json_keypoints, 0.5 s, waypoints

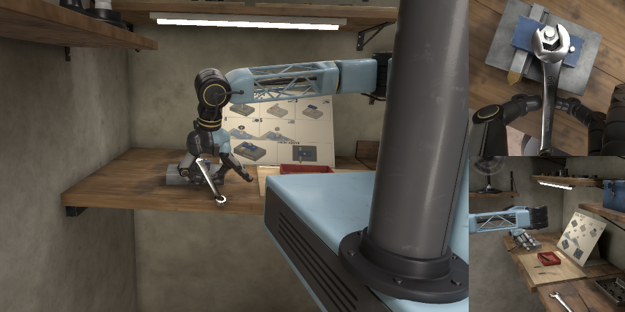R 658 242 24, 31 0 -95, 17 -98 6, 14, tips 0 -19 158, 30 122 160, 0 18 161, -30 123 159. Base. Camera -250 380 326, 94 -23 -24, -23 -97 4
{"arm": {"points": [621.3, 242.0, 137.7, 655.5, 258.3, 22.6, 661.2, 225.2, 24.5], "thumb": [0.0, -19.4, 158.0], "index": [30.3, 121.9, 159.5], "middle": [0.0, 17.5, 160.5], "ring": [-30.3, 122.9, 158.6]}, "base": [0.0, 0.0, 0.000]}

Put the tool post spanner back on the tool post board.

{"arm": {"points": [619.8, 241.5, 141.0, 653.1, 262.6, 25.6, 660.5, 219.7, 28.2], "thumb": [0.0, -24.7, 157.9], "index": [30.3, 125.6, 156.7], "middle": [0.0, 22.8, 160.5], "ring": [-30.3, 125.4, 156.2]}, "base": [-0.8, 0.0, 0.000]}
